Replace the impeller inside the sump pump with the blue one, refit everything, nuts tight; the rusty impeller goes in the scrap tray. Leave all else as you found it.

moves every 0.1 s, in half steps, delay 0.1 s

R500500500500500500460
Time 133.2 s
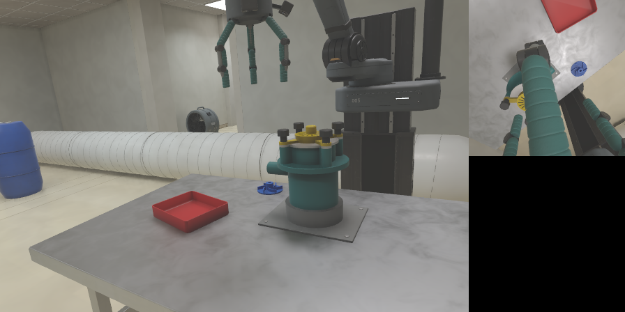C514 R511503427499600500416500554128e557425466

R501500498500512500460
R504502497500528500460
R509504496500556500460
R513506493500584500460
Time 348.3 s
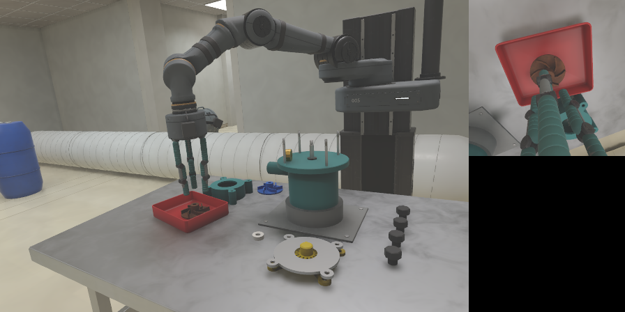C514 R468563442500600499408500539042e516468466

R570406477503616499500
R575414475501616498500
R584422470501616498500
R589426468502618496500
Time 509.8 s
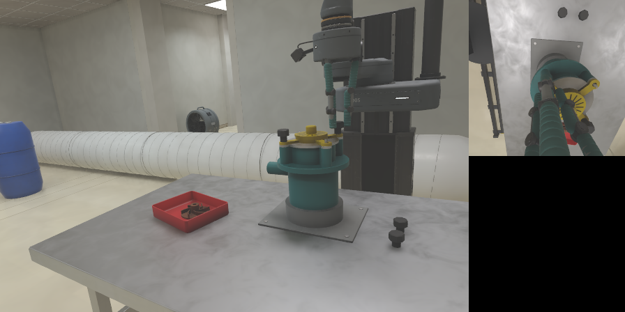C514 R558528426500600500522500402026e575419470

R500500500500614500500
R500500500500616500500
R500500500500618500500
R500500500502618501500
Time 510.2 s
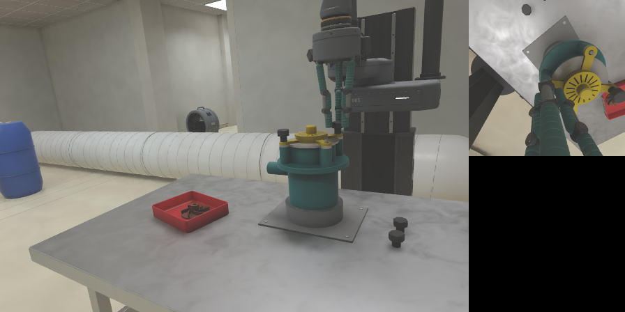C514 R558528426500600500446500416025e577418469

R500500500502618501500
R500500500502618501500
R500500500502616501500e521498486
R500500500502618501500
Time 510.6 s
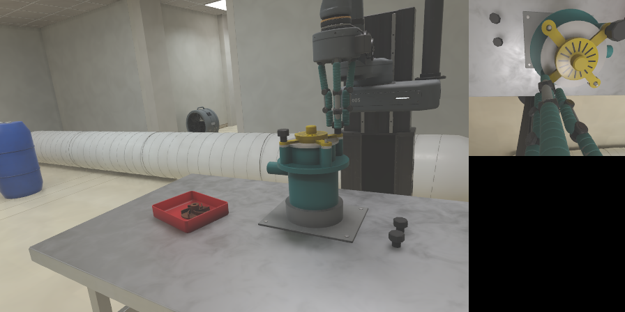C514 R558528426500600500401500489025e580418467

R500500500502616501500
R500500500502616501500
R500500500502618501500
R500500500502616501500
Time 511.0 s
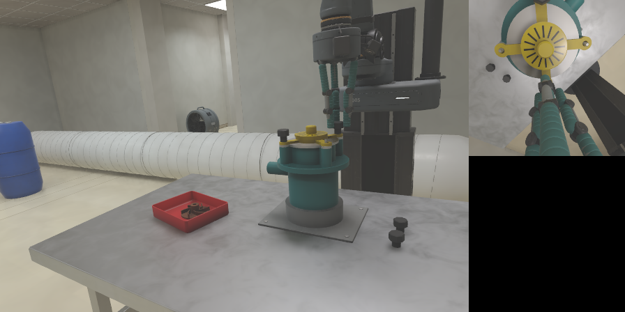C514 R558528426500600500429500570025e584418465

R500500500502618501500
R500500500502618501500
R500500500502616501500
R500500500502616501500
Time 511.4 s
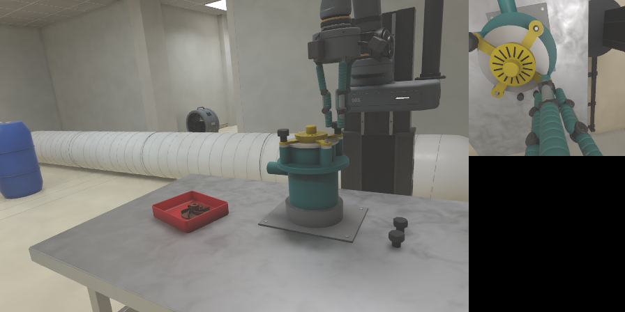C514 R558528426500600499510501600025e587418463

R500500500503618499500
R502500501503618499500
R502500501503618499500
R502500501503612499500
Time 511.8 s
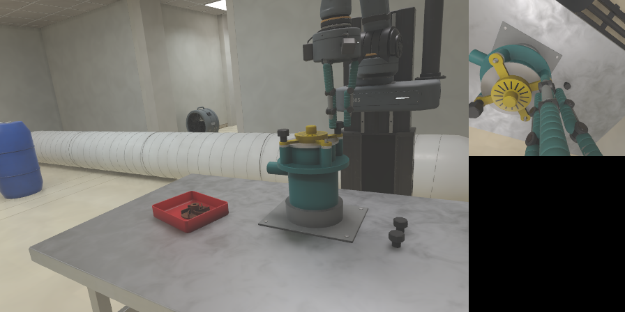C514 R558528426500600499583501555025e590418461

R502500501503594499500
R502500501503570499500
R502500501503540499500
hold
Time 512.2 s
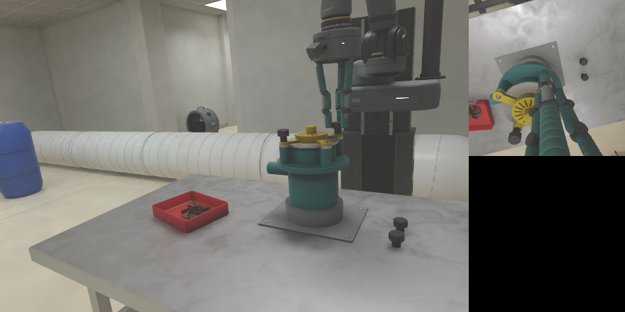C514 R558528426499600499599501488025e592419460

R502500501501502498500
hold
hold
R502500501501492498510
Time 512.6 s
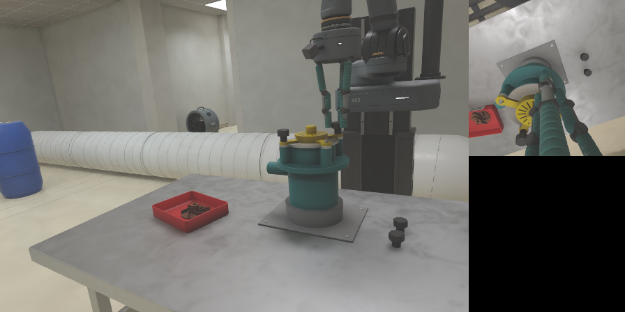C514 R558528426499600499598500481025e592419459

R502500501501478498508
R500500500501442498500
R498500499500404500500
R498500499500386500500
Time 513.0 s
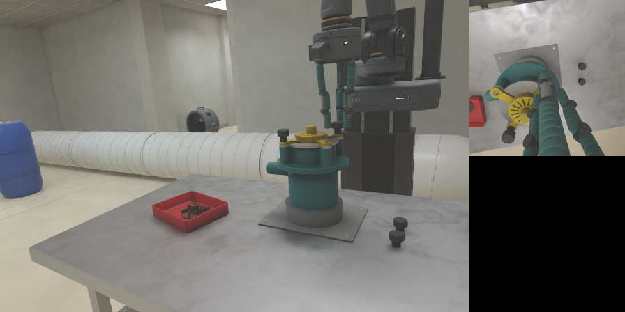C514 R558528426500600500599500513033e591419460

R500500500500384500500
R500500500498382499500
R500500500499382497500
R500500500501382498500
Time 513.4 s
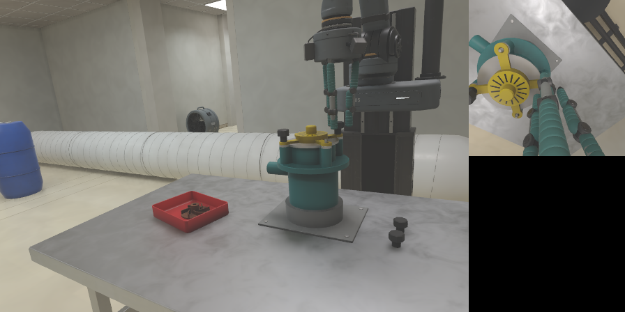C514 R558528426499600500553500585033e589418461

R500500500500384500500
R500500500498384499500
R500500500499382497500
R499500502499384497500
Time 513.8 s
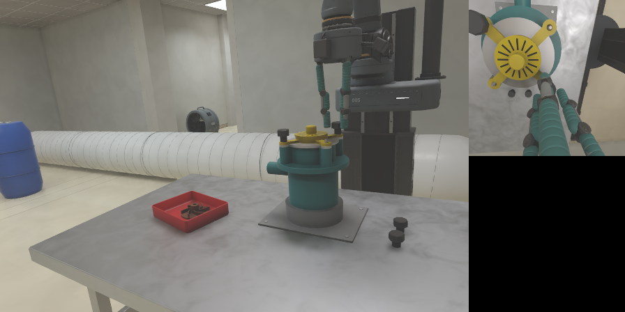C514 R558528426499600500467500594033e586418463

R500500500499384497500
R500500500500384500500
R500500500500384500500
R500500500499382497500
